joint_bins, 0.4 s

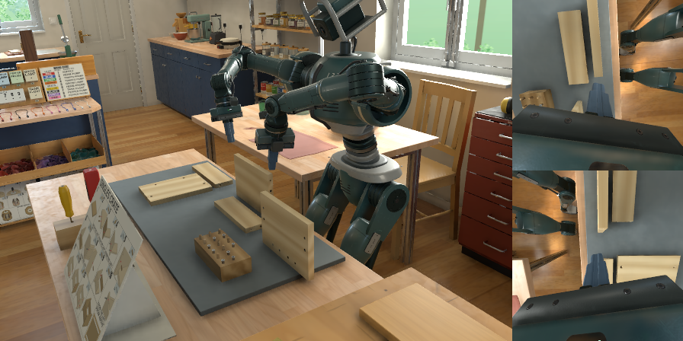R joints 116 69 -118 125 -75 70 -54, 362 -232 213, 0 26 -97, 97 25 7, 0. L joints 116 39 -118 123 -74 56 -31, 364 86 213, 0 -26 -97, -96 27 -7, 0. Torso joints 411. Base. Camera 995 1291 737, -40 -84 -37, -89 45 -5

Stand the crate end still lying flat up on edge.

128 128 128 128 128 128 128 1 128 128 128 128 128 128 128 0 128 129 129 89
